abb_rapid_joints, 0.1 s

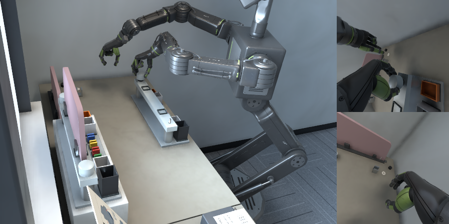R joints 102 32 -114 70 76 -52 53, 671 -222 163, 0 0 -100, 100 -9 0, 38, tips 15 20 124, 24 74 125, 7 74 125, -10 41 66, -22 39 59. L joints 88 -11 -93 74 49 -82 59, 509 -157 144, 12 27 -96, -91 42 0, 33, tips 14 -23 124, 25 -69 125, 9 -71 125, -10 -43 56, -22 -41 51. Torso joints 358. Base. Camera 508 1351 879, -9 -84 -53, -99 4 10
T_ROB_R: MoveAbsJ [102.3,32.0,-113.7,70.3,76.1,-51.6,53.1], vmax, fine, tool0;
T_ROB_R: g_MoveTo 38.3;
T_ROB_R: Set_thumb [14.6,20.4,124.4];
T_ROB_R: Set_index [24.1,73.5,125.0];
T_ROB_R: Set_middle [6.8,73.7,125.1];
T_ROB_R: Set_ring [-9.8,40.5,66.2];
T_ROB_R: Set_little [-21.7,39.0,59.4];
T_ROB_L: MoveAbsJ [87.9,-11.1,-93.0,73.6,48.6,-82.1,58.5], vmax, fine, tool0;
T_ROB_L: g_MoveTo 32.6;
T_ROB_L: Set_thumb [13.5,-22.5,124.2];
T_ROB_L: Set_index [24.8,-69.1,125.1];
T_ROB_L: Set_middle [8.7,-71.0,125.3];
T_ROB_L: Set_ring [-10.0,-43.0,56.0];
T_ROB_L: Set_little [-21.7,-41.4,51.2];
Set_torso [357.5];
Set_base [0.0,0.0,0.0];

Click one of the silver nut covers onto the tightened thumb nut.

T_ROB_R: Set_thumb [14.4,19.8,124.6];
T_ROB_R: Set_middle [7.3,73.2,125.2];
T_ROB_R: Set_ring [-9.8,40.6,66.4];
T_ROB_R: Set_little [-21.3,38.9,58.9];
T_ROB_L: MoveAbsJ [87.5,-11.1,-93.3,73.8,48.2,-82.0,58.8], vmax, fine, tool0;
T_ROB_L: g_MoveTo 17.8;
T_ROB_L: Set_thumb [20.9,-70.6,101.0];
T_ROB_L: Set_index [20.7,-44.3,116.2];
T_ROB_L: Set_middle [5.7,-46.0,114.9];
T_ROB_L: Set_ring [-10.1,-43.3,55.8];
T_ROB_L: Set_little [-21.0,-40.6,52.0];
Set_base [0.2,0.1,0.0];
